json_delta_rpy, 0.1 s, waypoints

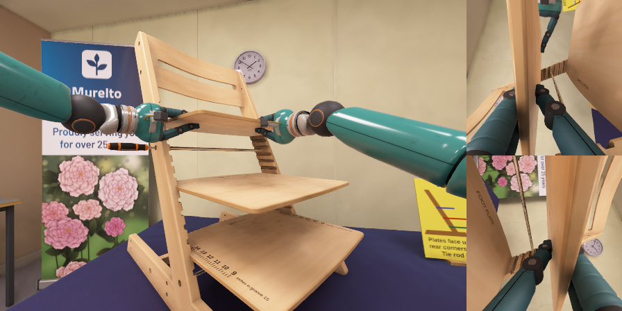R 793 -116 448, 91 42 0, 0 0 100, 3, tips 0 7 150, 12 27 158, -12 27 158. L 720 79 447, 64 -77 -1, 0 2 -100, 3, tips 0 -9 149, 12 -29 158, -12 -28 158. Base. Head -3 0. Camera 199 -5 374, 100 -5 0, -5 -100 0

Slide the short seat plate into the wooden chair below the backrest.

{"right": {"position": {"x": -1.3, "y": 0.0, "z": 2.1}, "rotation": {"roll": 0.0, "pitch": -0.4, "yaw": 0.2}, "grip": 0.00, "thumb": {"thumb_x": 1.0, "thumb_y": 54.0, "thumb_z": -49.0}, "index": {"index_x": 0.0, "index_y": -57.0, "index_z": -21.9}, "middle": {"middle_x": 0.0, "middle_y": -53.6, "middle_z": -18.9}}, "left": {"position": {"x": -0.7, "y": 1.3, "z": 1.3}, "rotation": {"roll": -0.7, "pitch": 0.0, "yaw": 0.3}, "grip": 0.00, "thumb": {"thumb_x": 0.0, "thumb_y": 0.0, "thumb_z": -1.5}, "index": {"index_x": 0.0, "index_y": -4.7, "index_z": 0.0}, "middle": {"middle_x": 0.0, "middle_y": -4.6, "middle_z": 0.0}}, "base": {"forward": -0.2, "left": -0.1, "turn_left": 0.0}, "head": {"pan": -0.2, "tilt": 0.4}}
